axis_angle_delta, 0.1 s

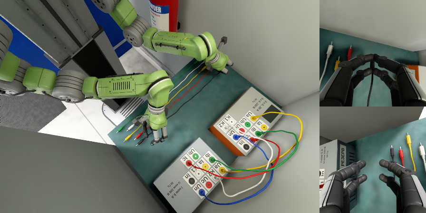R 449 -89 107, 26 -51 -82, -91 16 -38, 28, tips 18 -22 146, 18 22 147, -18 22 147, -18 -21 146. L 484 370 98, 32 49 -81, 93 -2 36, 0, tips 18 5 144, 18 -4 143, -18 -8 145, -18 7 145. Base. Camera 542 -99 746, -24 19 -95, 76 65 -6

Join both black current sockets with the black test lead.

right position: -0.9 -0.1 -0.8; rotation: -0.81 0.37 0.45 8.8; gripper: 2.8; thumb: 0.0 0.0 0.0; index: 0.0 -0.1 0.0; middle: 0.0 -0.1 0.0; ring: 0.0 0.0 0.0
left position: 1.0 0.6 0.7; rotation: -0.84 -0.20 0.51 8.9; thumb: 0.0 -3.3 -2.6; index: 0.0 4.3 -3.9; middle: 0.0 4.8 -4.4; ring: 0.0 -4.7 -4.4
